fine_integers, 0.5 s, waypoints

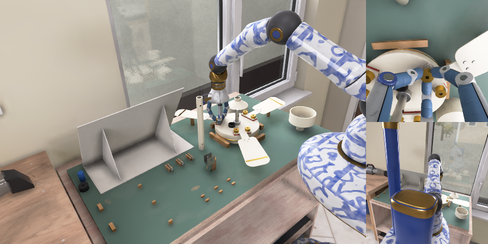R 611 100 102, 0 0 -100, 84 -54 0, 15, tips 0 -15 145, 14 8 146, -13 7 146. Base. Camera -175 802 733, 72 -47 -52, -58 -81 -8
61092,9959,10151,-27586,-15001,11,1494,0,-1545,14546,1428,774,14573,-1305,683,14571,0,0,0

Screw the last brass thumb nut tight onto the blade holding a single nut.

61072,10113,10214,-31330,1840,19,7,0,-188,13860,-493,-307,13384,525,-312,13400,10,16,1
